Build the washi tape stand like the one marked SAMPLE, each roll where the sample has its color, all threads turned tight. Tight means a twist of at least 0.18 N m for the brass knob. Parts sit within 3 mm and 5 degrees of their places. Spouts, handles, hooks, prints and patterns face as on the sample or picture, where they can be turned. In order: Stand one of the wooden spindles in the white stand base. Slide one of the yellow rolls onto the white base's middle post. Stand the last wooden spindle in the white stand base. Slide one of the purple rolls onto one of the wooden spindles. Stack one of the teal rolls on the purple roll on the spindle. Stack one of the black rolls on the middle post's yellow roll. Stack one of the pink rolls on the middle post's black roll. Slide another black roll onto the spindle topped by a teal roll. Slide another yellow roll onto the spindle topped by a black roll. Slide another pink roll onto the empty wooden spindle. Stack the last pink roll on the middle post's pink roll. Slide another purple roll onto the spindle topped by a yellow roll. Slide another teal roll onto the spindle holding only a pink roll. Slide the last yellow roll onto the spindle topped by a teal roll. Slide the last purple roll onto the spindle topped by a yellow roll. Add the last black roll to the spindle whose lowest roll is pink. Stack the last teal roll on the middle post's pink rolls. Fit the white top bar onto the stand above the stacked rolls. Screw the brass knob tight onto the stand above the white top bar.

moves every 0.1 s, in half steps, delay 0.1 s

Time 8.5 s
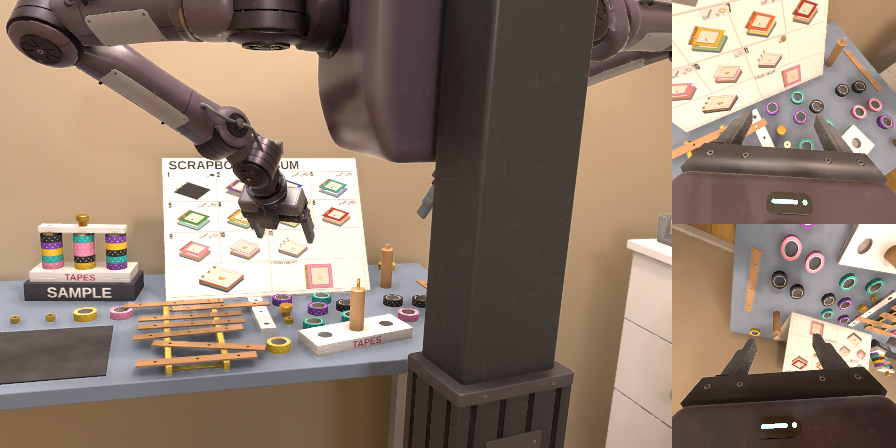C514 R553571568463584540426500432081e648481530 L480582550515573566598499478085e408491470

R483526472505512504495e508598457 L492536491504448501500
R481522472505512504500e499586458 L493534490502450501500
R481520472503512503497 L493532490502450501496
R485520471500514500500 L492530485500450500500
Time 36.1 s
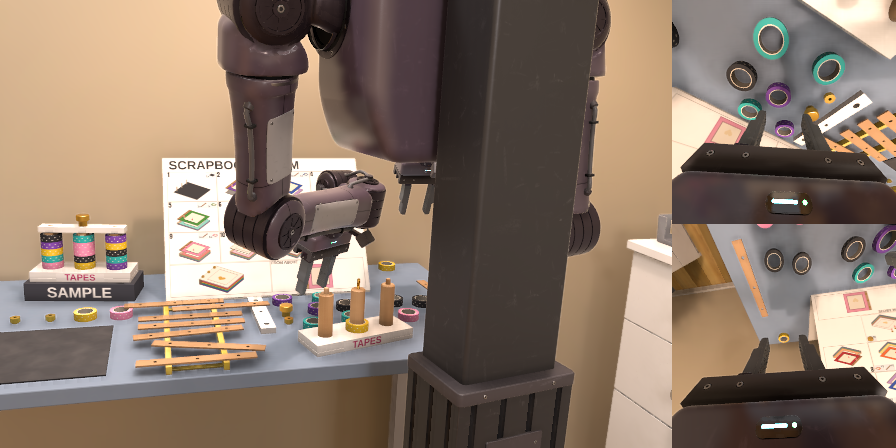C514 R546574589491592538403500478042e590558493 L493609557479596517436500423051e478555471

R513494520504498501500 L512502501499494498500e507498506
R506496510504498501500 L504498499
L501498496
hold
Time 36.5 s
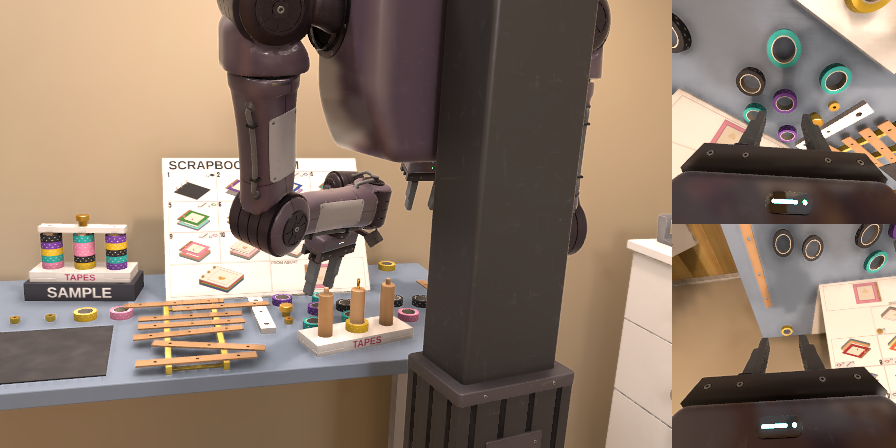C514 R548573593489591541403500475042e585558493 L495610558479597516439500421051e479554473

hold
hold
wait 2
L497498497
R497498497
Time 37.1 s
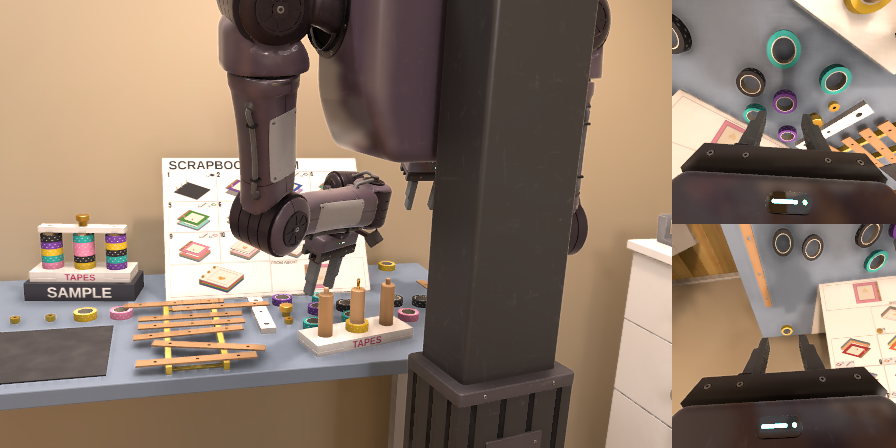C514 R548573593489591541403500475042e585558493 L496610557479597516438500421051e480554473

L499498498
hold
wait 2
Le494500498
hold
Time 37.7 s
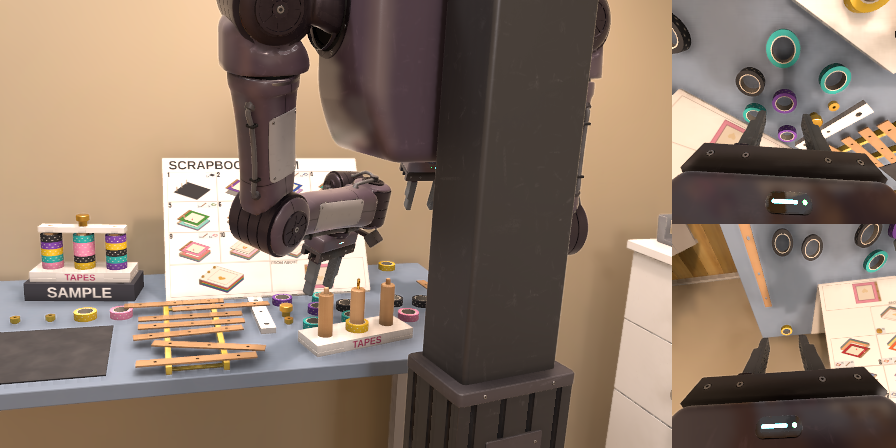C514 R548573593489591541403500475042e585558493 L495610557479597516438500421051e479554473

L499506498e496504493
L501516498502498499500
L499528498
L499540496
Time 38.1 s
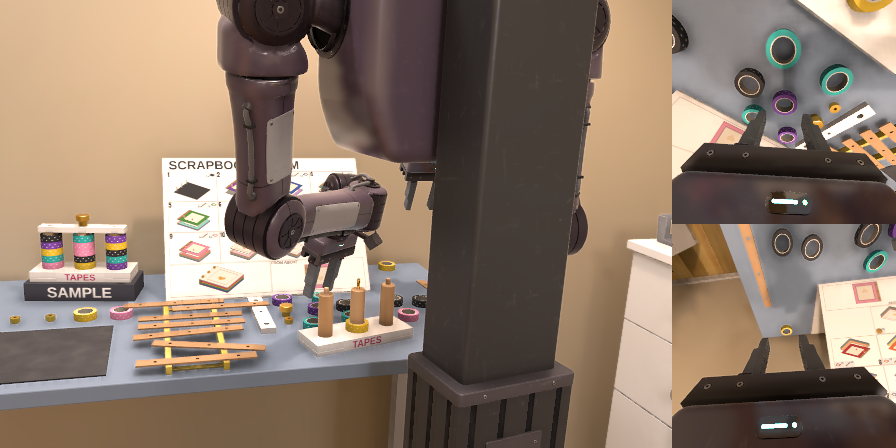C514 R548573593489591541403500475042e585558493 L495611558479597516439500421051e479555471

L499538496
L501524498
L501512498
hold
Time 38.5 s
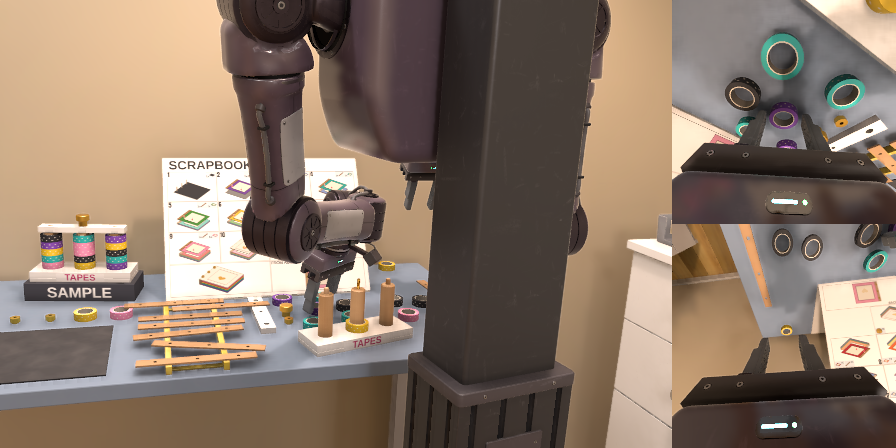C514 R548573593489591541403500475042e585558493 L495619557480597516439500421051e485555468

hold
L499496498500500500487
L499498498
hold
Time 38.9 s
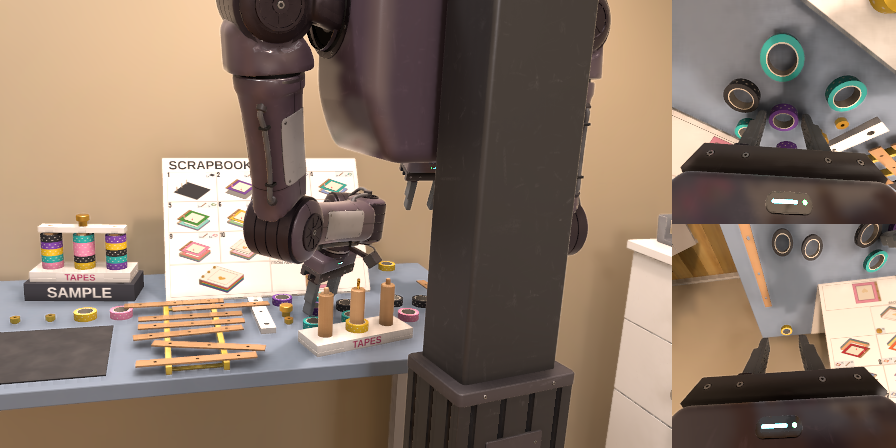C514 R548573593489591541403500475042e585558494 L495620557480597516439500421051e485555468

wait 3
L499498498500500500496
hold
hold
L501484496
L506468493500502500500
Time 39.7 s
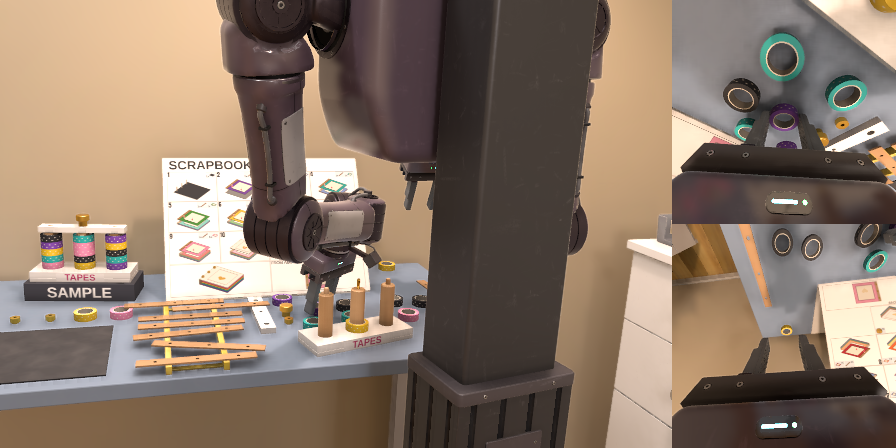C514 R548573593489591541403500475042e585558493 L495620557480597516439500421040e485555468

L521448483500506500500
L538434469500510500500
L552432457500514500500
L563438447498516499500e431480532
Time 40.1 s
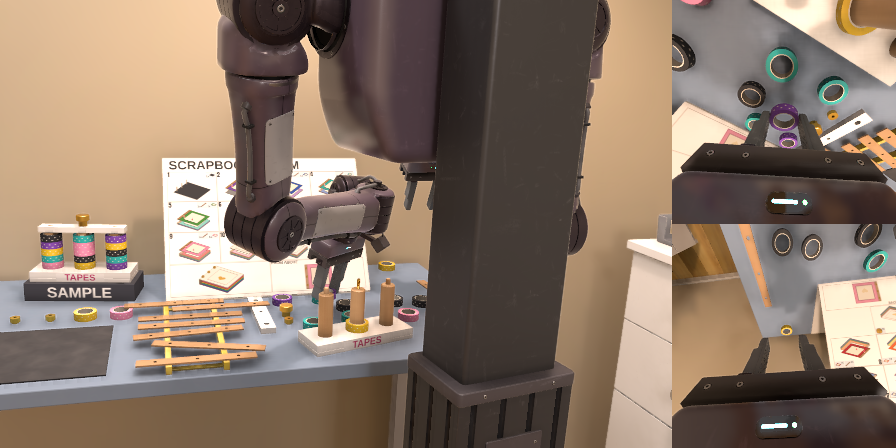C514 R548573593489591541403500475042e585558493 L500609554480596517436501424040e476555471

L566440444498514499500
L566442444498512499500
L568444444498508499500
L567450446e494480536
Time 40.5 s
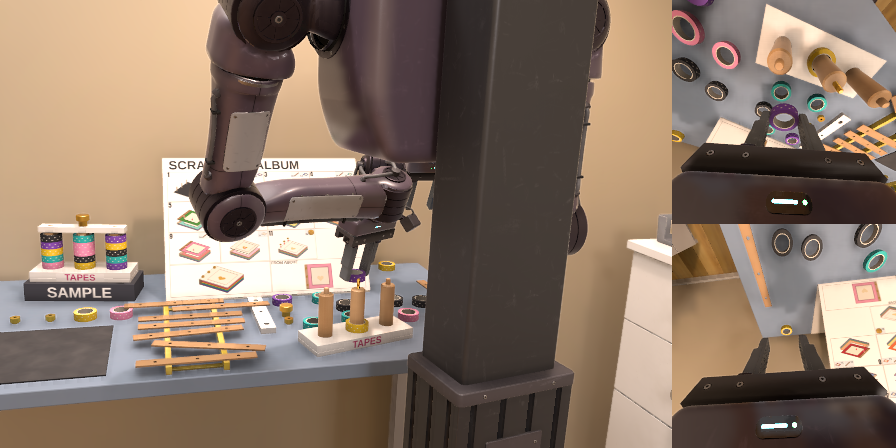C514 R548573593489591541403500475042e585558493 L514596543482596519428500431040e463549480

L554468455500502500500e507494512
L539488465e513504498
L523502479
L509508492
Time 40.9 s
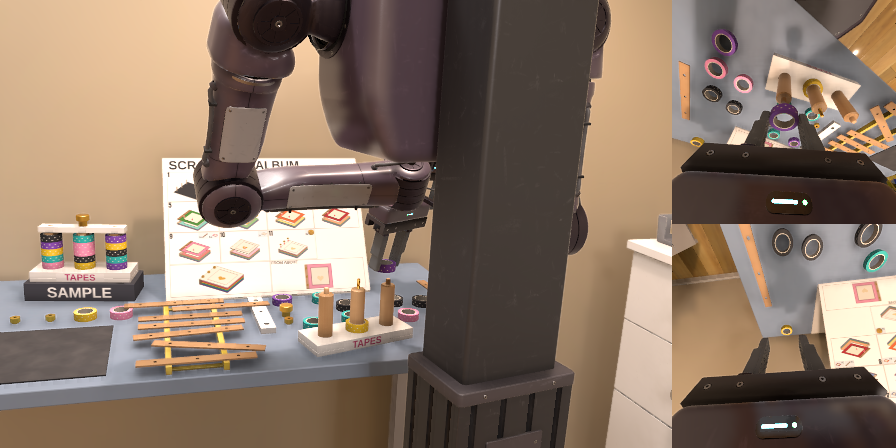C514 R548573593489591541403500475042e585558493 L526589533482596519426500432040e463547484

hold
hold
L499500498
hold
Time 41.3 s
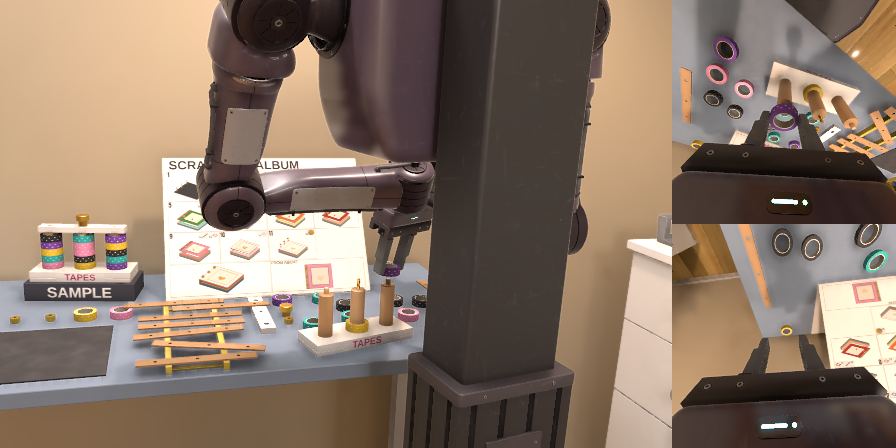C514 R548573593489591541403500475042e585558494 L528590533483597519426500432040e464547484

hold
hold
L501510498
L501522496
L501532496
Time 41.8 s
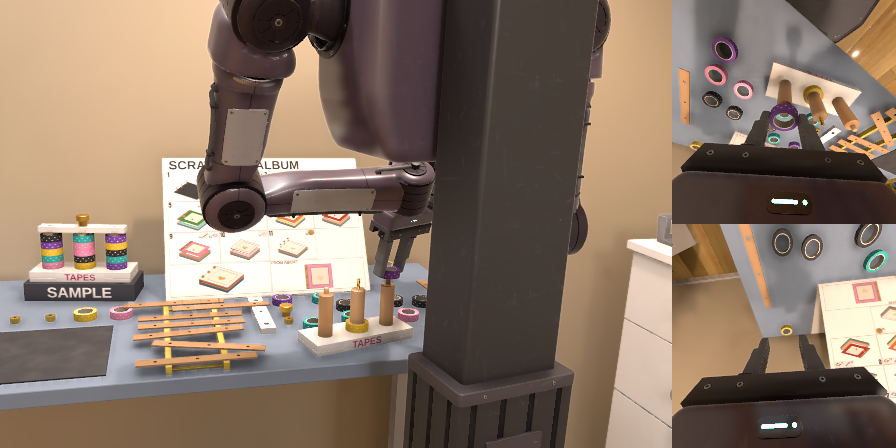C514 R548573593489591541403500475042e585558493 L528592533482597519426500432040e464548483

L499540498
L499544496500502500500
L499546496
L499546498
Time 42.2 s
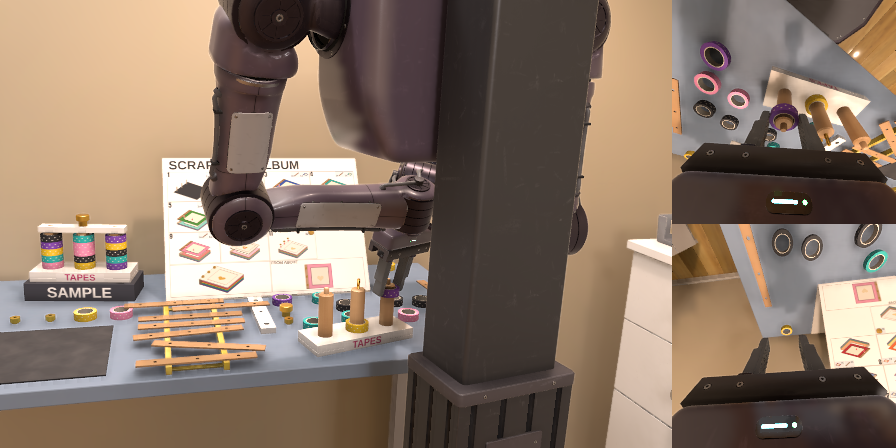C514 R548573593489591541403500475042e585558493 L528601532482597519426500433040e467551477

L501544498
L501540498
L499536498
L499524498
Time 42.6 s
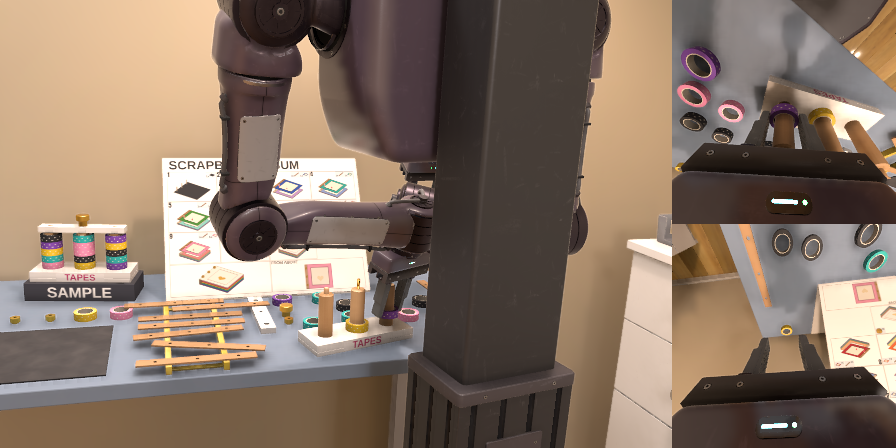C514 R548573593489591541403500475042e585558494 L528611532482597519426499433040e472554470

L499512498500500500510
hold
hold
L501498498
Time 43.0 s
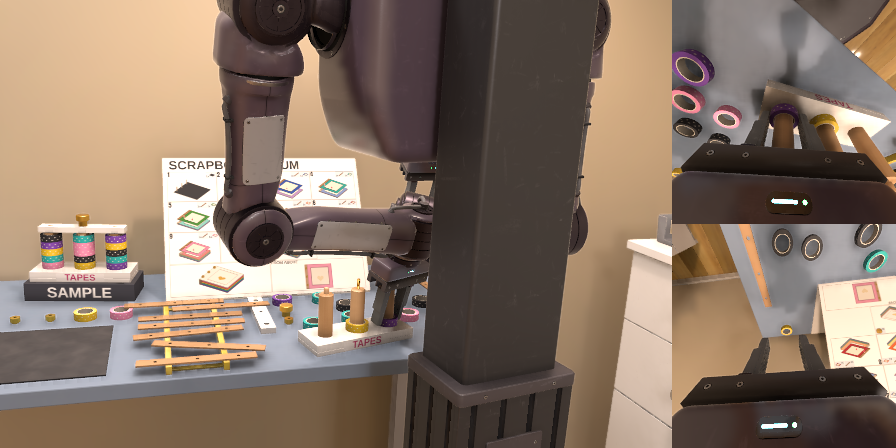C514 R548573593489591541403500475042e585558494 L528614532482597519426499433046e474555467

hold
hold
hold
L499486498502500499500
L498468499
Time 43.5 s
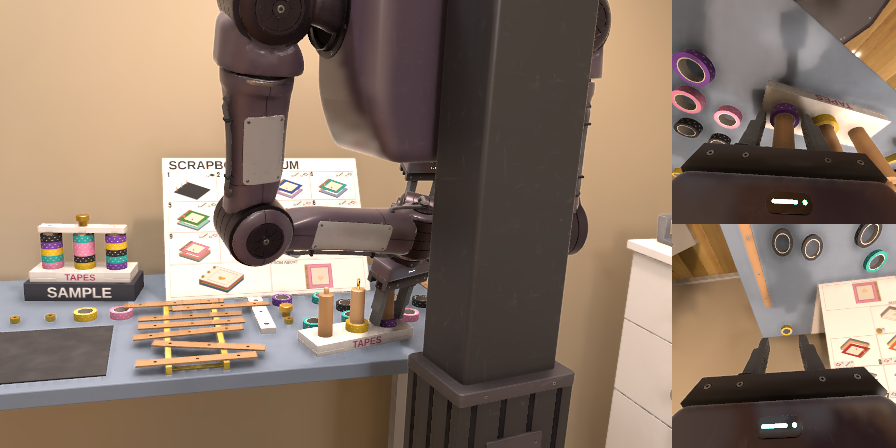C514 R548573593489591541403500475042e585558494 L528614532482597519426500433050e474555467

L491442504
L483428510500498500504
L465440527
L451466542500500500507
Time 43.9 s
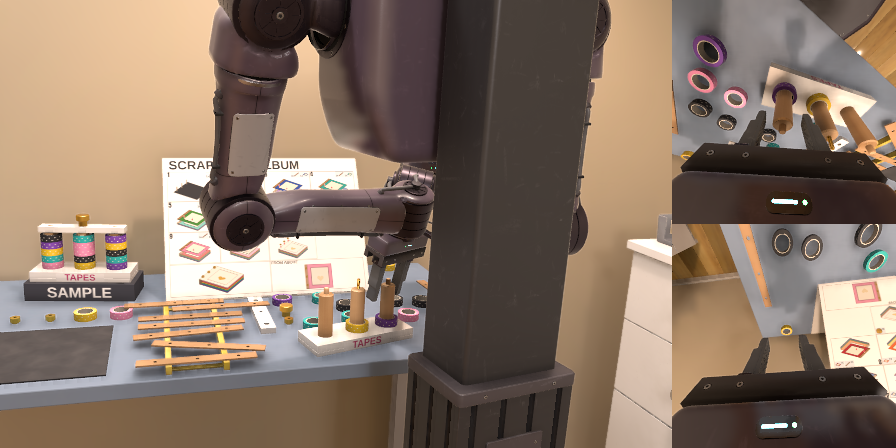C514 R548573593489591541403500475042e585558494 L525601535483596520426501433050e468552474

L444502551
L445534549
L462546531
L482542513
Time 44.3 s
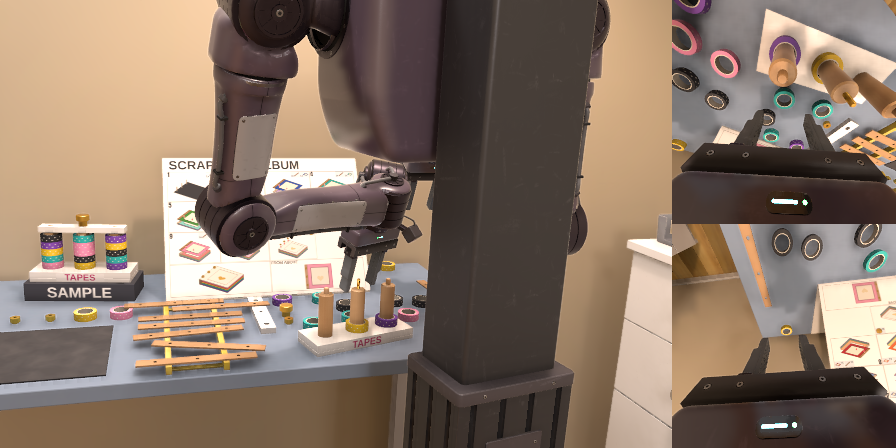C514 R548573593489591541403500475042e585558493 L513604546483597519426500433057e468553471

L495530503
L498516499
hold
L499502498
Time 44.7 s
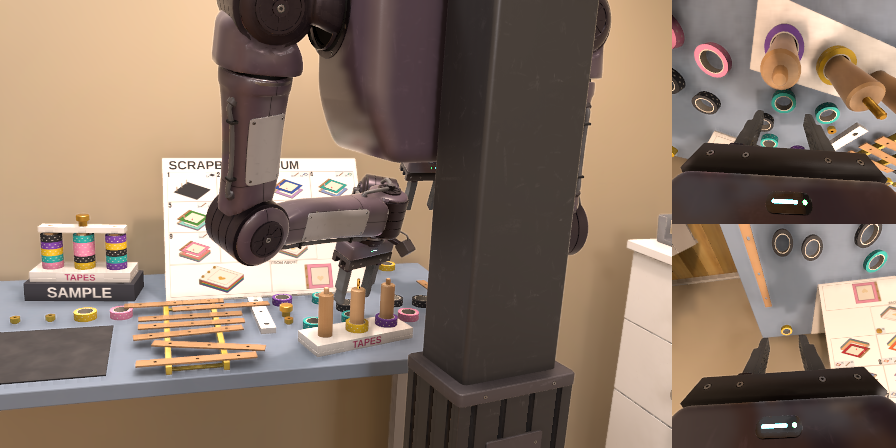C514 R548573593489591541403500475042e585558493 L512609547483596520426500433057e472555467

hold
hold
hold
L501510498
L502524499
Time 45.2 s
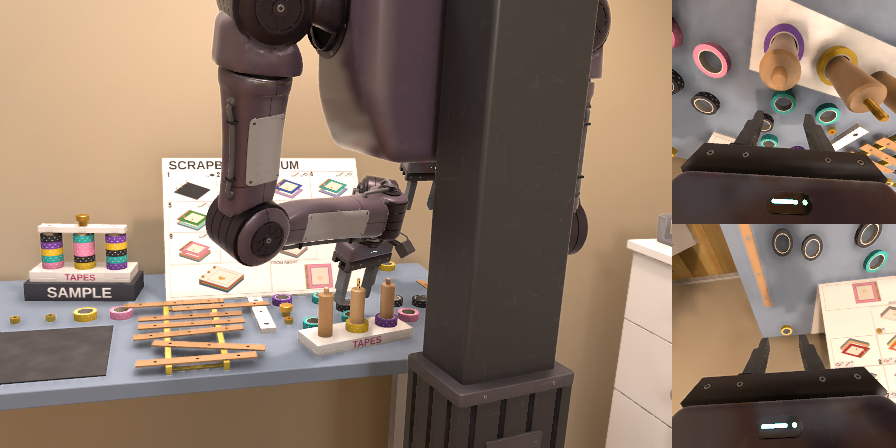C514 R548573593489591541403500475042e585558494 L512610547483596520426501433057e473555467

L502536499498500499500
L502540499
L501530498
L501516498
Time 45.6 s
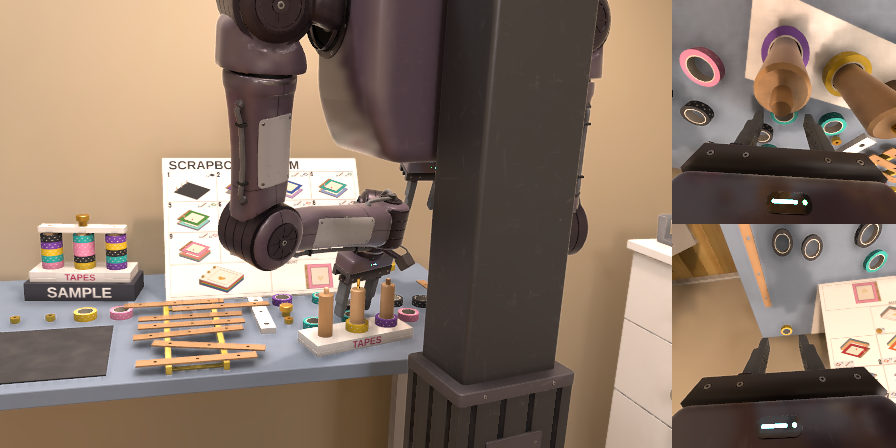C514 R548573593489591541403500475042e585558494 L512617547483597519426500433057e478556464

L499506498
hold
hold
L499498498502500501480
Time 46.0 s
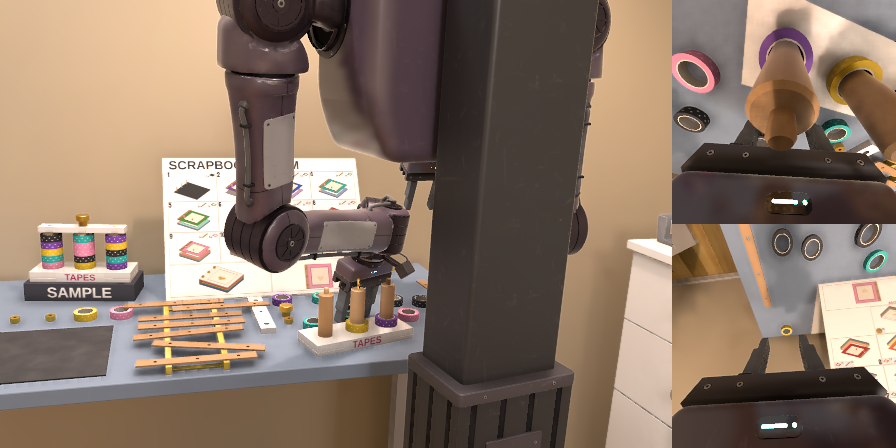C514 R548573593489591541403500475042e585558494 L513620547483597519426500433057e479557463

hold
L499498498500500500500
hold
hold
